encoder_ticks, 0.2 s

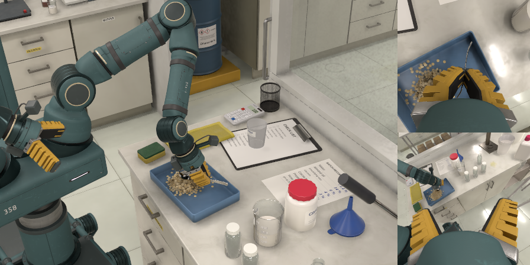R joints -24 -5 -6 139 52 21 92, 402 -22 392, 41 69 -60, 84 -54 -4, 87. L joints 75 44 54 137 -121 59 -62, 404 383 81, 28 32 -90, 75 -66 0, 0. Torso joints 100. Camera 1406 -386 1127, -65 49 -57, 63 78 -4
1775,1988,1981,3624,2644,2285,3092,87,2896,2545,2657,3604,672,2718,1342,0,100

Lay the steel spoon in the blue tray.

1775,1989,1981,3624,2644,2285,3092,87,2890,2559,2647,3601,658,2725,1350,0,100
